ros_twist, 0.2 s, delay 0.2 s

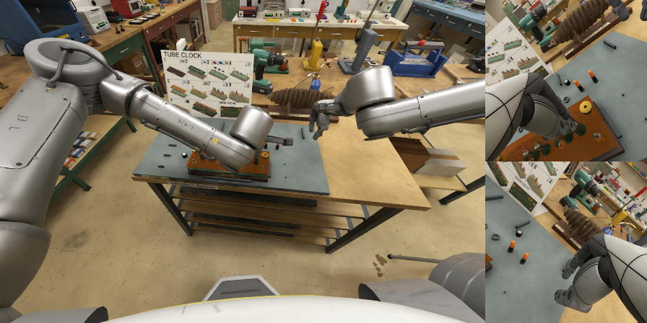R 565 -280 168, 0 0 -100, 100 -1 0, 10, tips 15 32 134, 17 70 135, 7 47 80, -11 43 71. L 530 -82 113, 2 -1 -100, -99 15 -2, 0, tips 17 -43 135, 20 -53 135, 7 -48 72, -11 -45 63. Base. Head -4 50. Camera 127 -5 552, 64 -5 -76, -7 -100 0

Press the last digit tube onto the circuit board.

right_twist: {linear: {x: 0.002, y: -0.002, z: -0.002}, angular: {x: 0.00, y: 0.00, z: 0.00}}
right_gripper: {position: 0.011}
right_thumb: {thumb_x: 0.000, thumb_y: 0.000, thumb_z: 0.000}
right_index: {index_x: 0.000, index_y: 0.000, index_z: 0.000}
right_middle: {middle_x: 0.000, middle_y: 0.000, middle_z: 0.000}
right_ring: {ring_x: 0.000, ring_y: 0.000, ring_z: 0.000}
left_twist: {linear: {x: 0.004, y: -0.002, z: 0.057}, angular: {x: 0.00, y: 0.00, z: 0.00}}
left_gripper: {position: 0.000}
left_thumb: {thumb_x: 0.000, thumb_y: 0.000, thumb_z: 0.000}
left_index: {index_x: 0.000, index_y: 0.000, index_z: 0.000}
left_middle: {middle_x: 0.000, middle_y: 0.000, middle_z: 0.005}
left_ring: {ring_x: 0.000, ring_y: 0.004, ring_z: 0.007}
cmd_vel: {linear: {x: 0.000, y: 0.000}, angular: {z: 0.00}}
head: {pan: 0.00, tilt: 0.00}
